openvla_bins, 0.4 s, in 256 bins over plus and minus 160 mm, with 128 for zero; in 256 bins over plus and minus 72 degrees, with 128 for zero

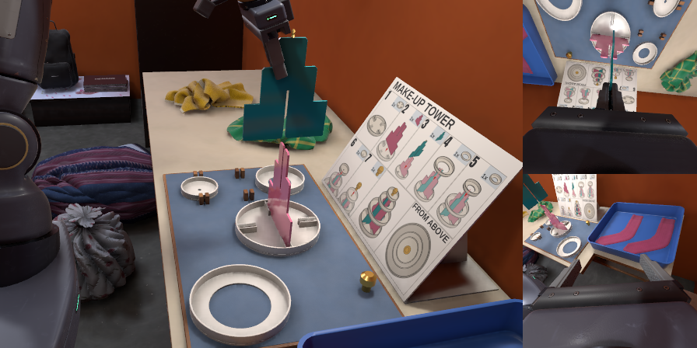R -35 202 302, 55 17 82, 68 48 -55, 110. L 30 -177 832, 28 78 56, -28 -49 83, 4. Camera 600, 5 -87 -49

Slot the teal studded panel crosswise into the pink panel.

128 128 128 128 128 128 255 129 131 127 127 131 129 0
